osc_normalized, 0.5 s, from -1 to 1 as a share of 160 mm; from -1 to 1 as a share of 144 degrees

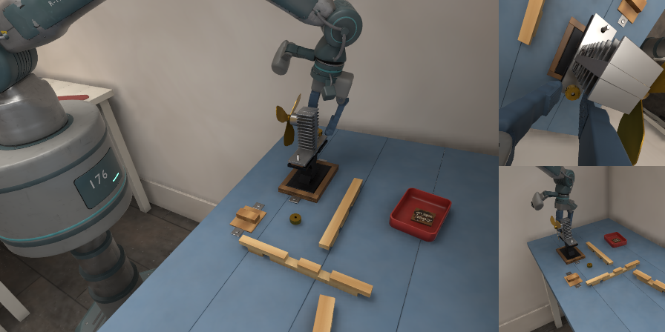R 654 219 932, -24 5 -97, -97 10 24, 34. Base. Camera 733 -509 1340, -28 77 -58, 96 25 -12

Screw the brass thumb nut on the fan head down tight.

[0.030, -0.069, -0.005, 0.017, 0.005, 0.409, 0.24, 0.000, 0.000, 0.000]
